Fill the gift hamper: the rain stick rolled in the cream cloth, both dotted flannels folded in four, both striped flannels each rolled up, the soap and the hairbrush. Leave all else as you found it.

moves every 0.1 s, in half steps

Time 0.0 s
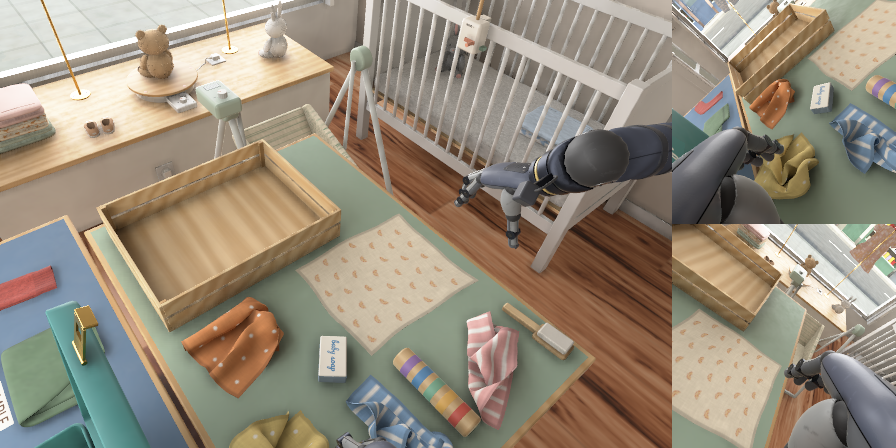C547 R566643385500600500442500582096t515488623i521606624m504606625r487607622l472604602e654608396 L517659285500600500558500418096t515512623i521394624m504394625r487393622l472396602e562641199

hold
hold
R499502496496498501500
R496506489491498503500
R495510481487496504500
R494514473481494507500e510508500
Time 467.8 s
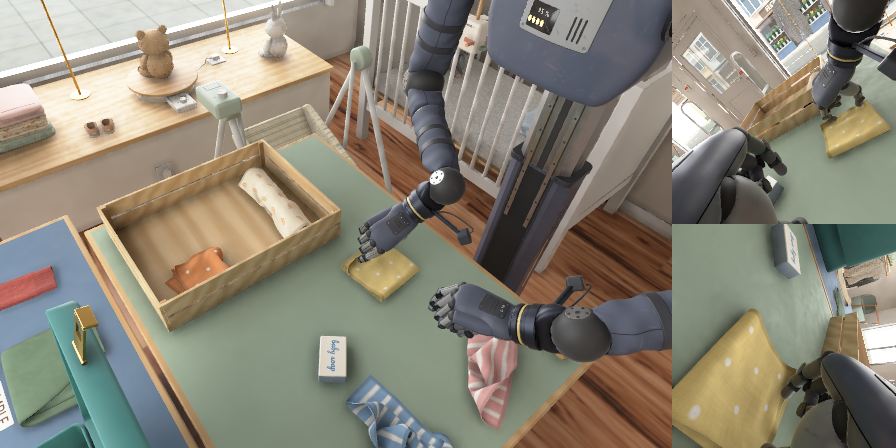C547 R523697413467588534428500430032t515514624i515579626m506544574r490540566l479539559e552641494 L551674356469593521576538447030t515484624i515422625m507456575r490460566l478460559e656610336

R494502499t500502500i500498500m500499500r500500501
R490504498t500503500i500497500m500500499r499500500
R488504498t500499500i500501500m500500501r500500501
R486504498t500499500
R482502499
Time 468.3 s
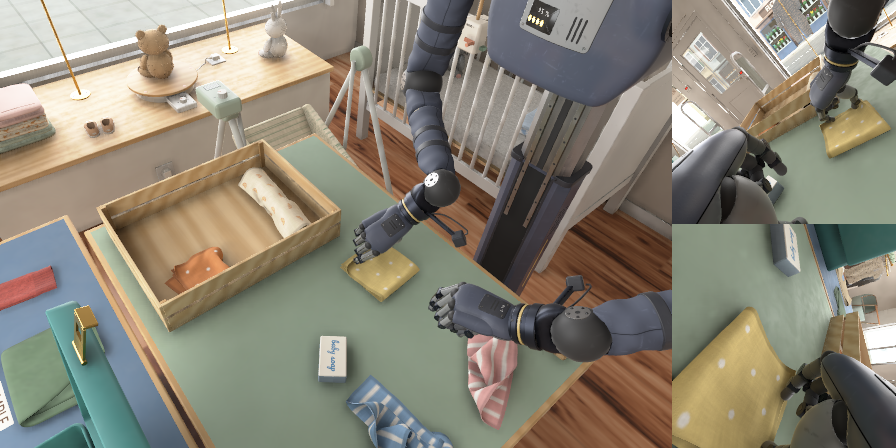C547 R520698413467588534428500431029t515516624i515577625m506544575r490540566l479539559e550641494 L551674356469593521576538447030t515484624i515422625m507456575r490460566l478460559e656610336

R478500500
R477500502
R477500504
R477502504
R481500503
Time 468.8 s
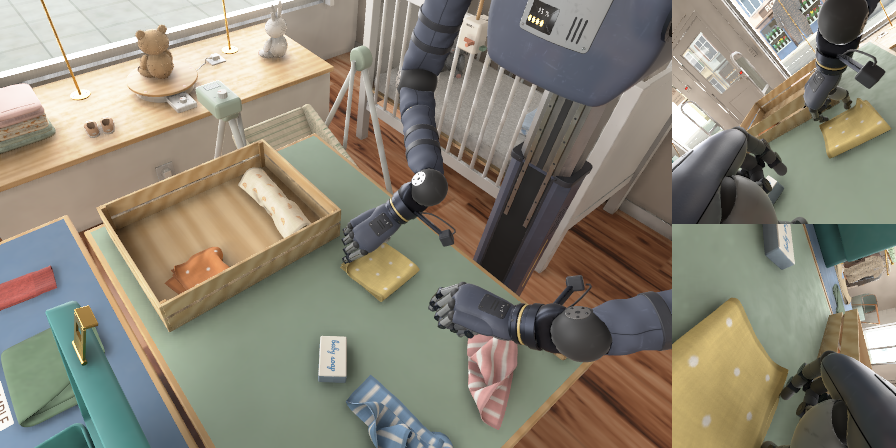C547 R514699414467588534428500430029t515516624i515577625m506544575r490540566l479539559e547640494 L551674356469593521576538447030t515484624i515422625m507456575r490460566l478460559e656610336

R487498504
R493486507496500497500e486494514
R497472508491500494500
R501464508487498492500
R507462507484498489500
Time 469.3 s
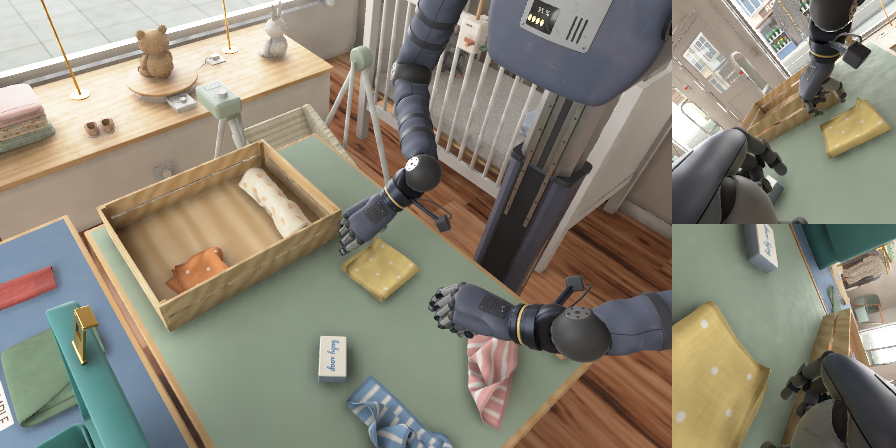C547 R513693415471592527429498430029t515516624i515577625m506544575r490540566l479539559e545639499 L551674356469593521576538447030t515484624i515422625m507456575r490460566l478460559e656610337

R515466507482500487500
R524472504480500487500
R538478500476498486500
R549480498474498486500
R555484497474498484500
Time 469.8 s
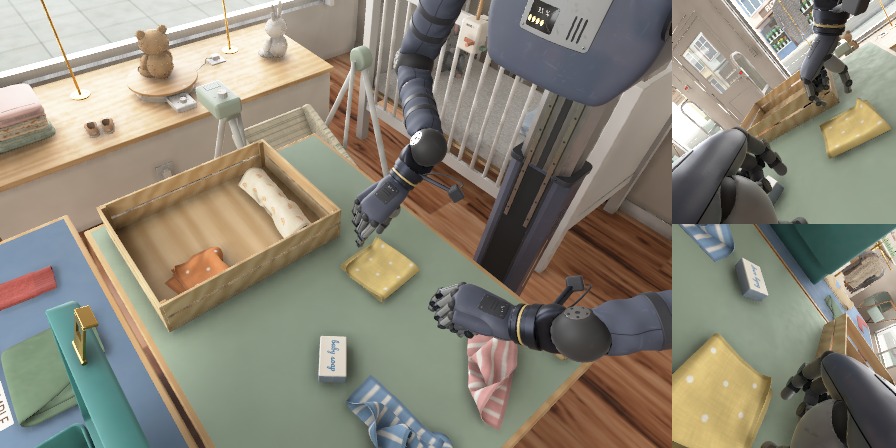C547 R523686414484598507429493430029t515516624i515577625m506544575r490540566l479539559e547637509 L551674356469593521576538447030t515484624i515422625m507456575r490460566l478460559e656610337

R557488497476500484500
R549494496480500487500
R539498496483498491500
R521500497
R506500499496500497500e495498503
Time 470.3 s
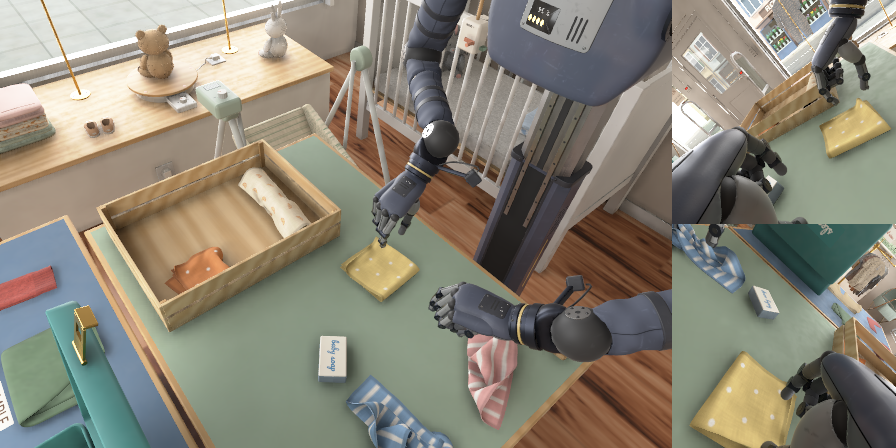C547 R533685413492599493429490430029t515516624i515577625m506544575r490540566l479539559e552635515 L551674356469593521576538447030t515484624i515422625m507456575r490460566l478460559e656610337

hold
hold
hold
hold
R502508498504500499500t500502500i500498500m500500499
R503518496507500495500t500506500i500495500m500500497r500500498l500501499
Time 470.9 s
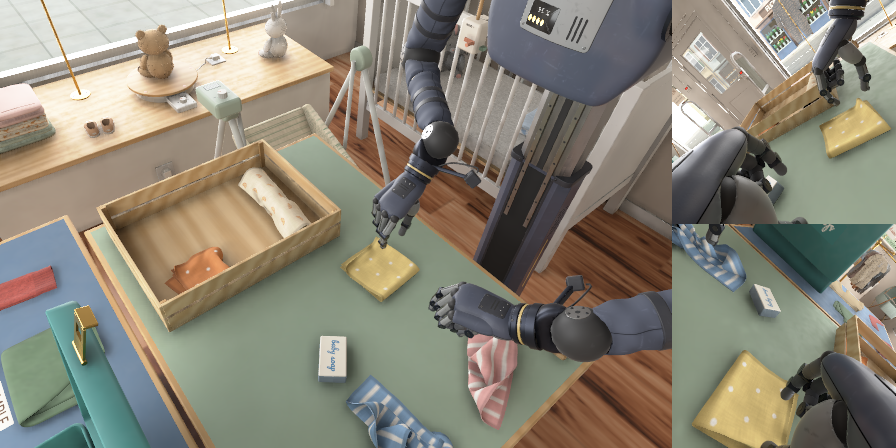C547 R533686413494600495428492431028t515517624i515576625m506544574r490540566l479539559e551635514 L551674357469593521576538447030t515484624i515422625m507456575r490460566l478460559e656610337

R503524496505500493500t500502500i500499500m500500499r500500499l500500501
R503524496505500493500m500500501l500500501
R505524497507500493500t500498500r500500501
R505520497507500495500
R502512498503500496500
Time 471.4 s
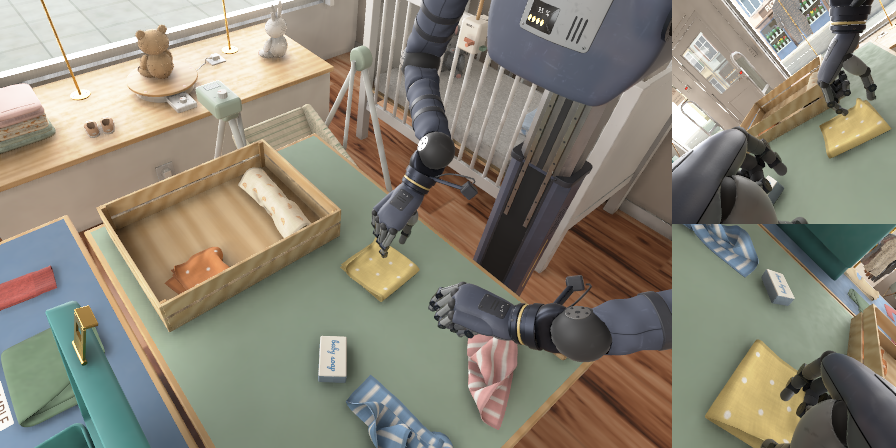C547 R534692412499600500428500430027t515518624i515576625m506544574r490540566l478539560e551637511 L551674356469593521576538447030t515484624i515422625m507456575r490460566l478460559e656610337

R500504500
hold
hold
R500504500
R500508500
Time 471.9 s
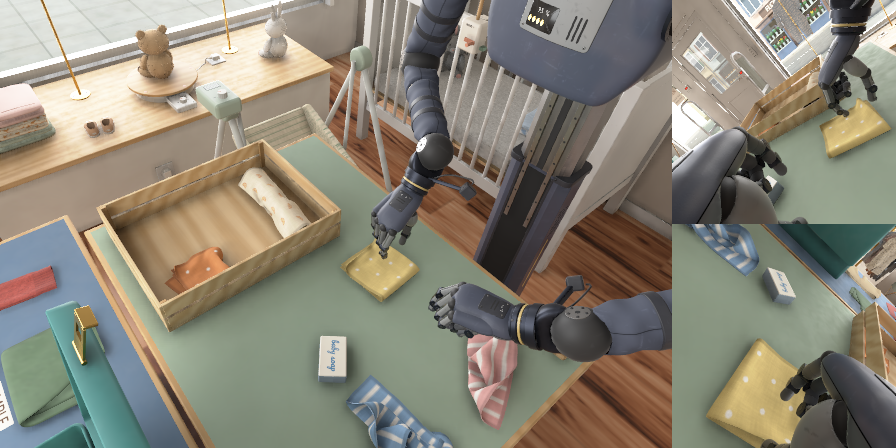C547 R534693412500600500428500430027t515518624i515576625m506544574r490540566l479539560e551637511 L551674356469593521576538447030t515484624i515422625m507456575r490460566l478460559e656610337

R500512500
R500516500
R500518500
R502516500
R502512500
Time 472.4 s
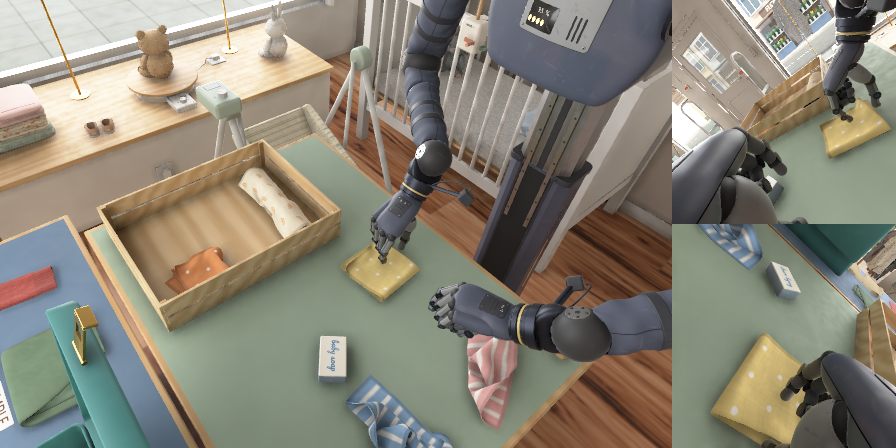C547 R535697412500600500428500430027t515518624i515576625m506544574r490540566l479539560e551637510 L551674356469593521576538447030t515484624i515422625m507456575r490460566l478460559e656610337

R500510500
hold
hold
hold
R500502500
R500506500
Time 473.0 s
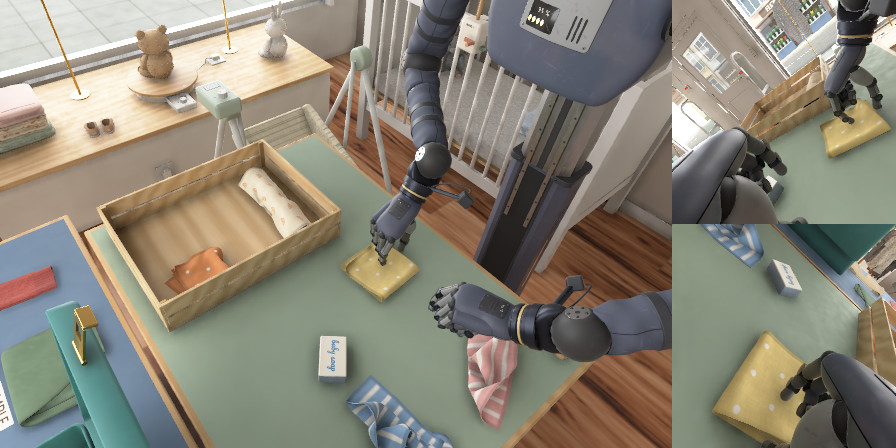C547 R534698412500600500428500430027t515518624i515576625m506544574r490540566l479539560e552637510 L551674356469593521576538447030t515484624i515422625m507456575r490460566l478460559e656610337

R500508500
R500508500
R500508500
R500510502
R500510502
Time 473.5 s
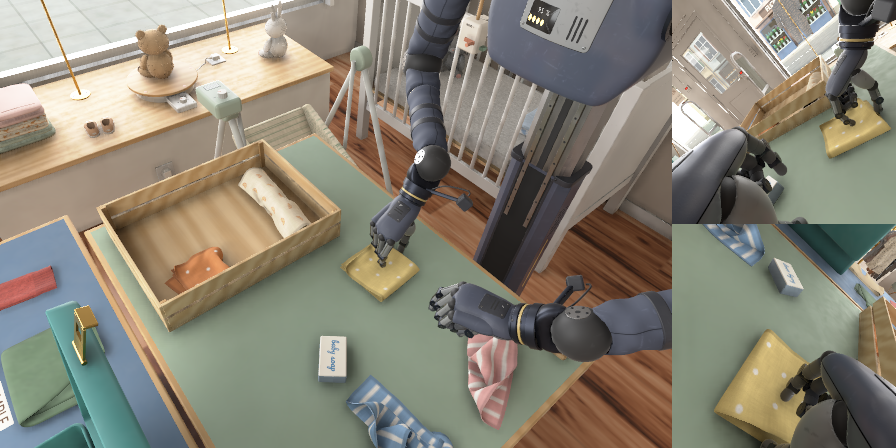C547 R534700412499600499428499430026t515518624i515575625m506544574r490540566l479539560e552637510 L551674357469593521576538447030t515484624i515422625m507456575r490460566l478460559e656610337

R502510502
Ri500501501
hold
hold
Ri500502501
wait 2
Rt500505500i500495500
Ri500494500
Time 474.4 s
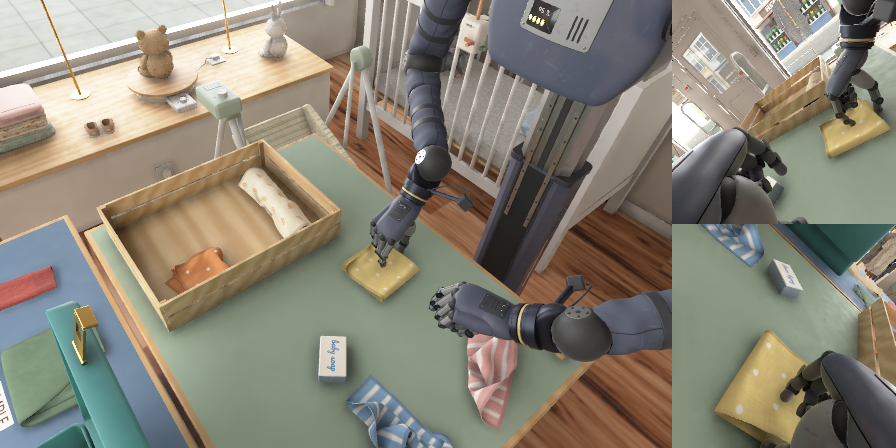C547 R534700412499600498428498431025t515519624i515574626m506544574r490540566l479539560e552637510 L551674357469593521576538447030t515484624i515422625m507456575r490460566l478460559e656610337

hold
Rt500504500i501493500
Ri501493500
Rt500503500i501498499 L500500500
Rt500504500
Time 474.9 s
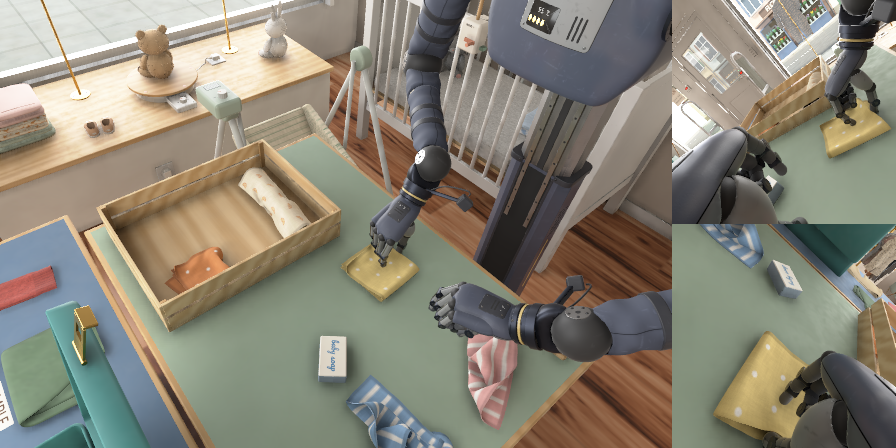C547 R534700412499600498428498430018t515525624i515571626m506544574r490540566l479539560e552637509 L551674356469593521576538447030t515484624i515422625m507456575r490460566l478460559e656610337

hold
Rt500504500i500501500
Rt500504500
Rt500504500i500501500
Rt500505500
hold
R500512502t500505500i500501501
Rt500506499
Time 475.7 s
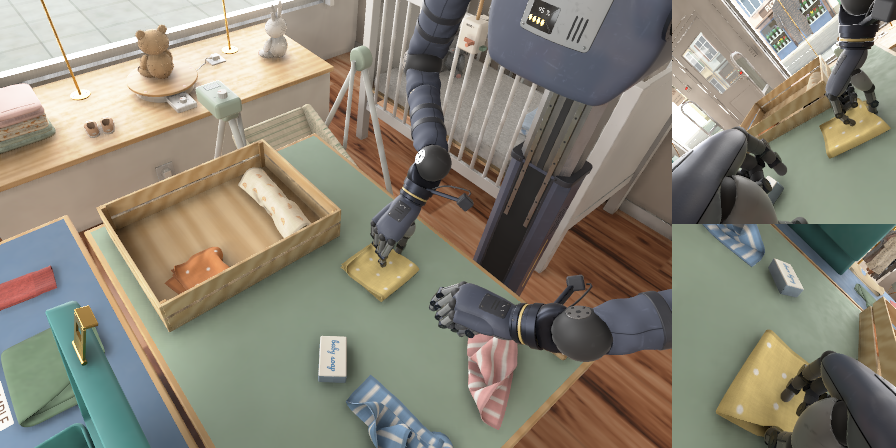C547 R535700412500600499428499431015t515529625i514575625m506544574r490540566l479539560e552637510 L552674357469593521576538447030t515484624i515422625m507456575r490460566l478460559e656610337

R500510502
Rt501507499i501501500
hold
Rt500503500
Rt500503500
Rt500504500
hold
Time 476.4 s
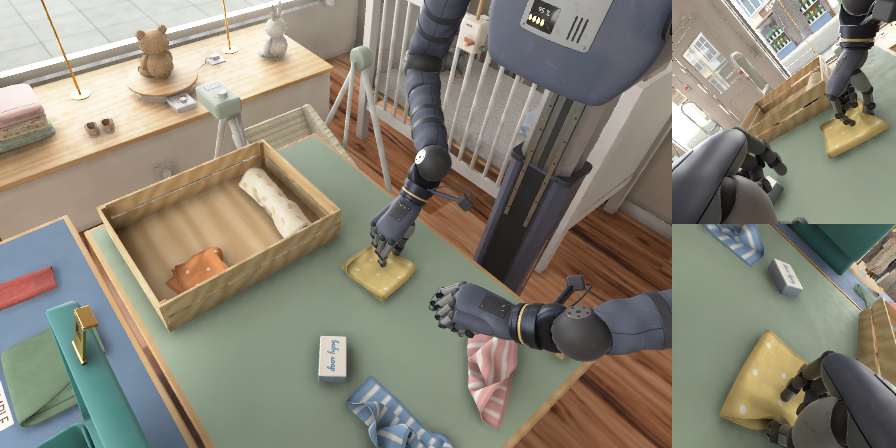C547 R534700412499600499428499431008t515536625i515575625m506544574r490540566l479539560e552637510 L551674357469593521576538447030t515484624i515422625m507456575r490460566l478460559e656610337

R500510502t500505500
Rt500505499
Rt500506499
R498510502t500508499
hold
Rt500506499
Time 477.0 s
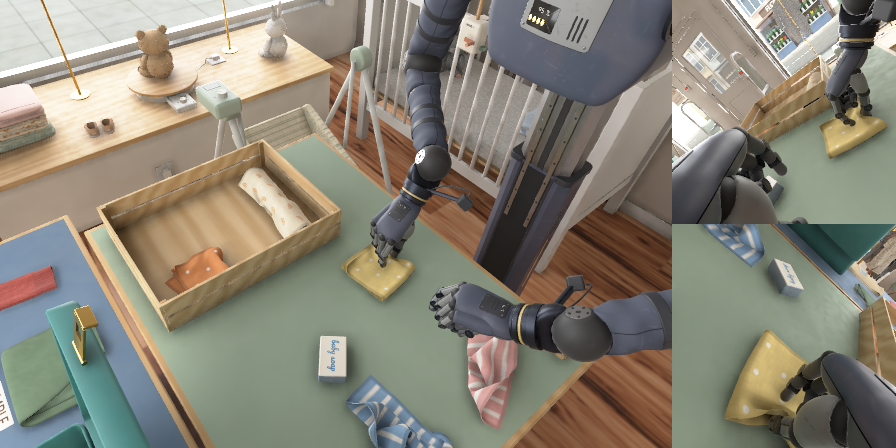C547 R535700412499600499428499431002t515543625i515575625m506544574r490540566l479539560e552637510 L551674357469593521576538447030t515484624i515422625m507456575r490460566l478460559e656610337

hold
hold
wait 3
Rt500500499i500498500
Rt500504498i501494500m500500498r500500498l500500498
Rt501508496i501490498m500500497r500500497l501500497
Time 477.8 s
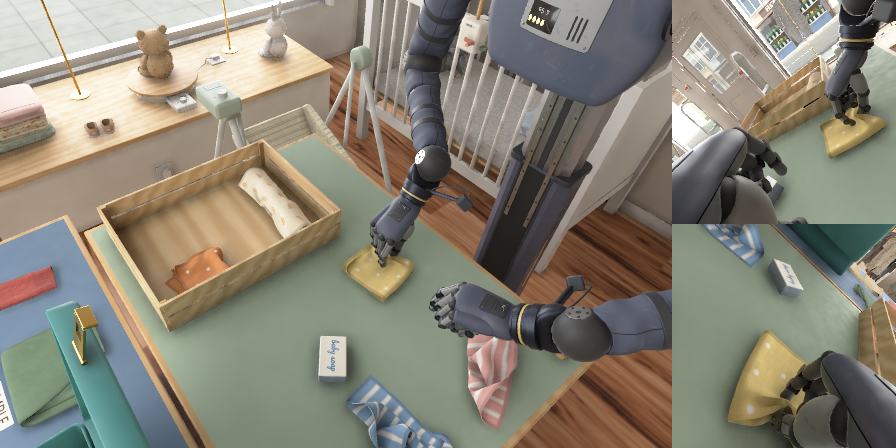C547 R534700412499600499428498431000t515547623i515573625m506544573r490540565l478539559e552637510 L551674356469593521576538447030t515484624i515422625m507456575r490460566l478460559e656610337

R501512504i501490499m500500497
Rm500500497r500500497l501501497
R503510505m500500497r500500497
Rt500504499i501493499m500500497l500500498
Rm500500497r500500497l500500498
Rm500500497l500500498
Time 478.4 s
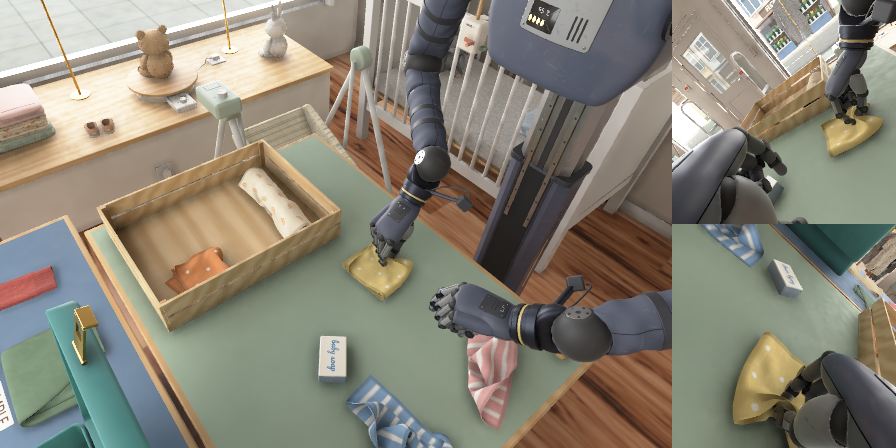C547 R534700412499600498428498431000t516551621i515570624m506544568r491540560l479540555e552637509 L551674356469593521576538447030t515484624i515422625m507456575r490460566l478460559e656610337

Rm500500497r500501497l500501498
Ri501493499m500500497l500501498
hold
Rm500501498r499501499l500501499
Rr499501499l500501499
hold
Rr500501499
hold
R503512505r500501499
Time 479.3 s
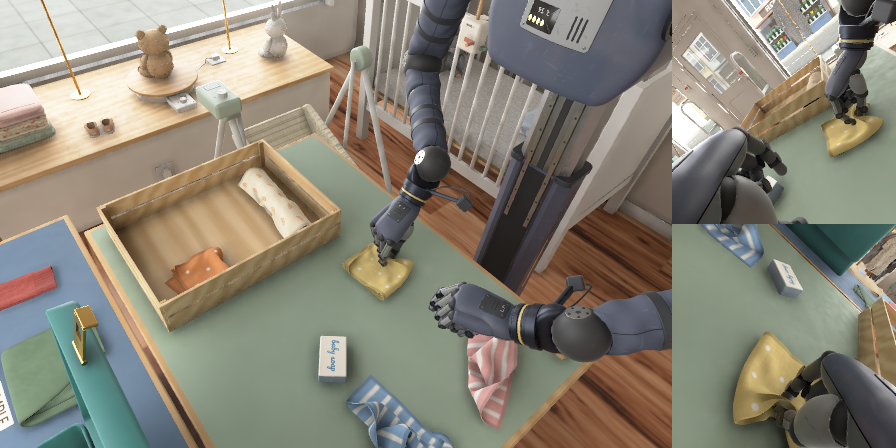C547 R534700412499600498428498431000t516551622i515570624m506545563r490542556l478542551e552637509 L551674356469593521576538447030t515484624i515422625m507456575r490460566l478460559e656610337

hold
hold
Rt500504499
hold
R503510507
hold
hold
R503512505
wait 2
R502500502502500498500t500506497i501490498
R503498505505500497500t501512495i502485497
R501492504i502485496
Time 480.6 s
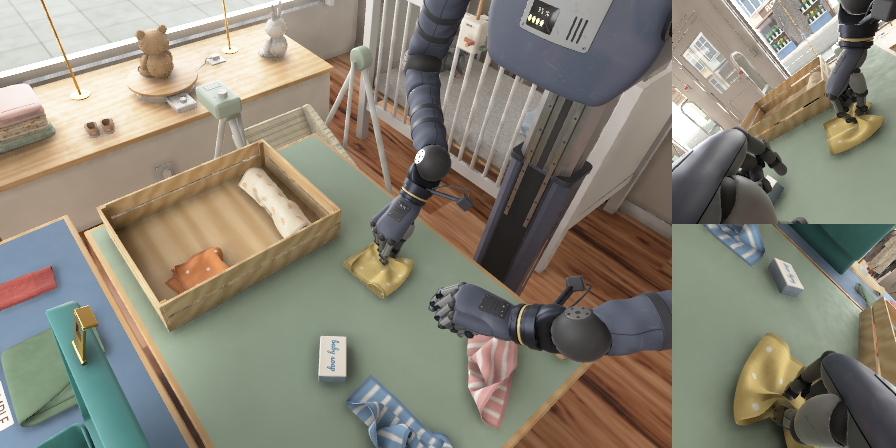C547 R534700412500600500428500430000t516552622i515568625m506545563r490543556l478542551e552637509 L551674356469593521576538447030t515484624i515422625m507456575r490460566l478460559e656610337

R500482502t501513495i502485496
R500472500502500498500t501514494
R500468500i502484496
R498468500
R498470500i503484495
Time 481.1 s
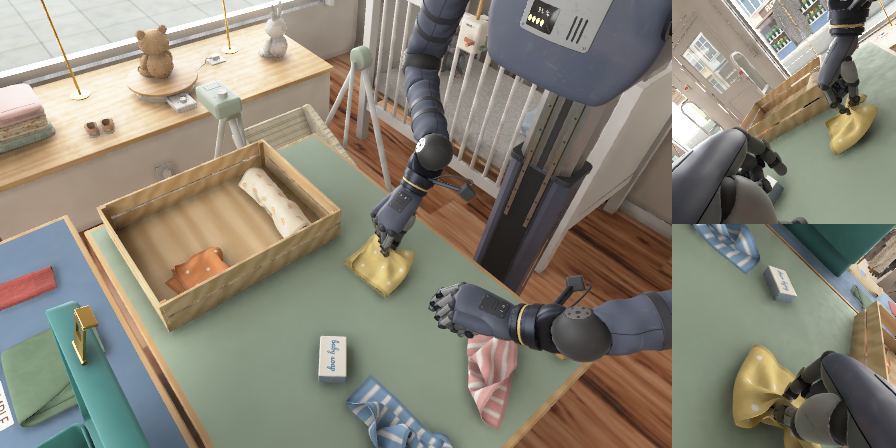C547 R534693412501600501428501431000t516552622i515568625m506545563r490543556l478542551e551637510 L551674356469593521576538447030t515484624i515422625m507456575r490460566l478460559e656610337

R498470500500500502500t501514494i503484495
R496470499497500504500
R494472499495500505500t501515494i502482495
R491472494493500507500t501515493
R491472494490502509500
